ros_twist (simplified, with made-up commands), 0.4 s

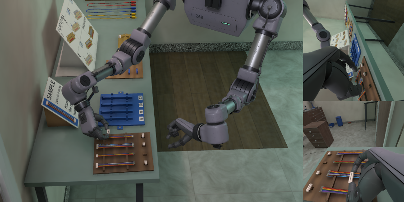R 622 -182 56, -41 53 -74, 87 47 -15, 12, tips 15 27 108, 22 63 109, 5 44 67, -12 41 60, -27 38 55. L 555 61 85, 43 -60 -67, 73 67 -13, 19, tips 15 -23 124, 23 -70 126, 5 -44 74, -11 -40 66, -27 -37 59. Base. Camera 1525 556 1146, -67 -40 -62, -52 86 1

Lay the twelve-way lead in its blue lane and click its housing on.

right_twist: {linear: {x: -0.004, y: 0.027, z: -0.001}, angular: {x: 0.00, y: 0.00, z: 0.00}}
right_gripper: {position: 0.000}
right_thumb: {thumb_x: 0.000, thumb_y: 0.000, thumb_z: 0.000}
right_index: {index_x: 0.000, index_y: 0.000, index_z: 0.000}
right_middle: {middle_x: 0.000, middle_y: 0.000, middle_z: 0.000}
right_ring: {ring_x: 0.000, ring_y: 0.000, ring_z: 0.000}
right_little: {little_x: 0.000, little_y: 0.000, little_z: 0.000}
left_twist: {linear: {x: 0.000, y: 0.000, z: 0.000}, angular: {x: 0.00, y: 0.00, z: 0.00}}
left_gripper: {position: 0.019}
left_thumb: {thumb_x: 0.000, thumb_y: 0.000, thumb_z: 0.000}
left_index: {index_x: 0.000, index_y: 0.000, index_z: 0.000}
left_middle: {middle_x: 0.000, middle_y: 0.000, middle_z: 0.000}
left_ring: {ring_x: 0.000, ring_y: 0.000, ring_z: 0.000}
left_little: {little_x: 0.000, little_y: 0.000, little_z: 0.000}
cmd_vel: {linear: {x: 0.001, y: 0.000}, angular: {z: 0.000}}
